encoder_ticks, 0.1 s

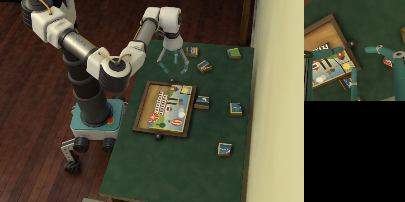R joints 74 39 -92 117 73 -85 52, 494 -108 105, 0 1 -100, 89 45 0, 63, tips 0 -38 200, 32 19 199, -33 19 199. Torso joints 438. Base. Camera 628 -1260 1354, -14 60 -78, 99 10 -10
2895,2497,1001,3384,2880,1076,2643,63,0,-38,200,32,19,199,-33,19,199,438,0,0,2048

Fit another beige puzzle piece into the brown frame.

2895,2507,1001,3391,2879,1078,2640,64,0,-38,200,32,19,200,-33,19,199,438,20,43,2087
